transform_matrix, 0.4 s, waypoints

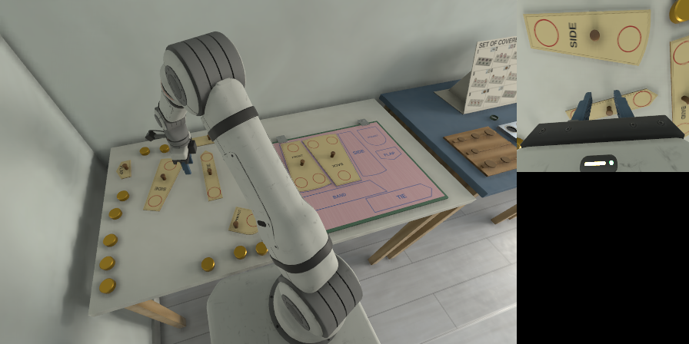R 589 221 66, -1 0 -100, 98 -22 -1, 40. Base. Camera -4 129 718, 60 -17 -78, -28 -96 0
matrix: 0.221 0.975 -0.010 0.589 0.975 -0.221 -0.002 0.221 -0.005 -0.009 -1.000 0.066; gripper: 0.040
base: 0.000 0.000 0.000

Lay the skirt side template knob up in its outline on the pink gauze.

matrix: 0.230 0.973 -0.009 0.605 0.973 -0.230 0.002 0.326 0.000 -0.009 -1.000 0.056
